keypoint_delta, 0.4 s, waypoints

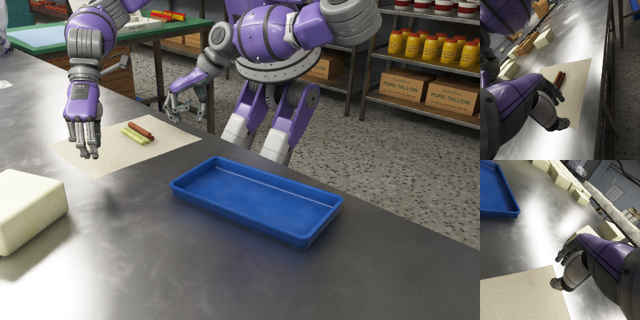R -314 408 851, 0 100 0, 3 0 -100, 36, tips 15 21 124, 24 72 126, 7 72 125, -10 40 66. L -129 408 1024, 0 100 -1, 100 0 -8, 36, tips 15 -21 124, 24 -73 126, 6 -73 125, -10 -40 66. Base. Camera 466, 0 46 89, 100 0 0

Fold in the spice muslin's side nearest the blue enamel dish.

R502544499499500500500500500t500499500i500500500m500500500r500500500 L500546498504500502495500501t500501500i500500500m500500500r500499500
